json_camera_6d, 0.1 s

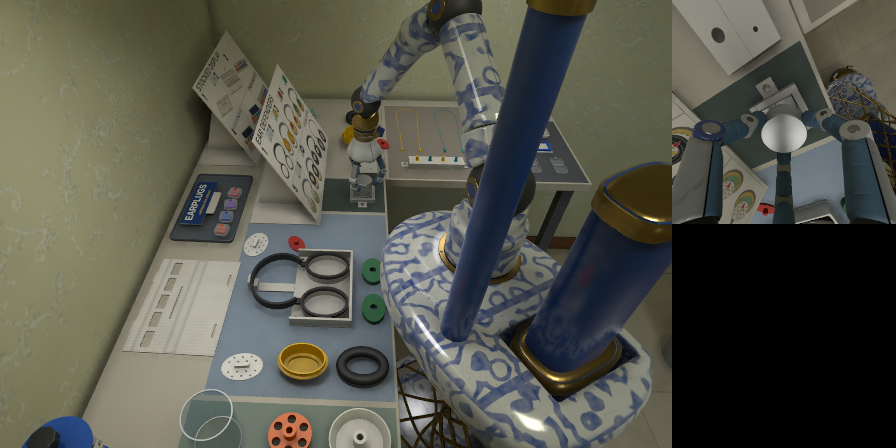R 77 -122 1279, 1 72 70, 47 61 -64, 46, tips 0 -31 146, 28 15 146, -26 15 146. Base. Camera 843, 0 -73 -69
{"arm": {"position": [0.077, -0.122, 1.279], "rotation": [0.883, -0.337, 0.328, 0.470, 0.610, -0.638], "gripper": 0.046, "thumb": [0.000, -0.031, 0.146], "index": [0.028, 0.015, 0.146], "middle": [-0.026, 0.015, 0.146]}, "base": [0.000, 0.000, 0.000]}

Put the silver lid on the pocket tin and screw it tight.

{"arm": {"position": [0.077, -0.120, 1.281], "rotation": [0.882, -0.337, 0.328, 0.470, 0.610, -0.638], "gripper": 0.031, "thumb": [0.000, -0.022, 0.143], "index": [0.016, 0.008, 0.142], "middle": [-0.015, 0.007, 0.142]}, "base": [0.000, 0.000, 0.000]}
